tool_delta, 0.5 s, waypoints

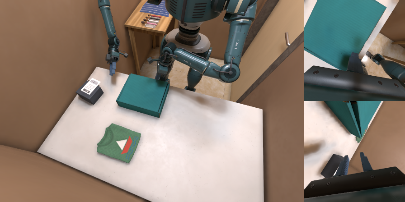R -286 707 615, -3 39 -92, 58 -74 -33, 34. L 2 708 568, -31 95 -7, 1 8 100, 0. Base. Camera 832, -4 87 49, 100 4 0

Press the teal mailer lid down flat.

R480472507500481532500 L527503507491491516500 B500500500
